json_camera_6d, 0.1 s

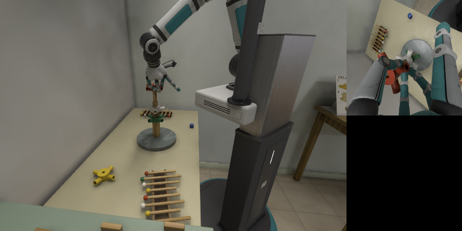R -74 -145 891, 10 62 78, -51 70 -50, 13, tips 0 -18 146, 100 -33 140, 8 11 144, -7 10 145, -89 -29 145. Base. Camera 576, 0 -91 -41
{"arm": {"position": [-0.074, -0.145, 0.891], "rotation": [0.852, 0.351, -0.389, -0.515, 0.700, -0.495], "gripper": 0.013, "thumb": [0.000, -0.018, 0.146], "index": [0.100, -0.033, 0.140], "middle": [0.008, 0.011, 0.144], "ring": [-0.007, 0.010, 0.145], "little": [-0.089, -0.029, 0.145]}, "base": [0.000, 0.000, 0.000]}

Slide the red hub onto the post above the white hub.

{"arm": {"position": [-0.075, -0.142, 0.892], "rotation": [0.852, 0.352, -0.389, -0.515, 0.699, -0.496], "gripper": 0.015, "thumb": [0.000, 0.014, 0.122], "index": [0.100, -0.033, 0.140], "middle": [0.011, -0.010, 0.133], "ring": [-0.006, -0.018, 0.128], "little": [-0.089, -0.029, 0.145]}, "base": [0.000, 0.000, 0.000]}
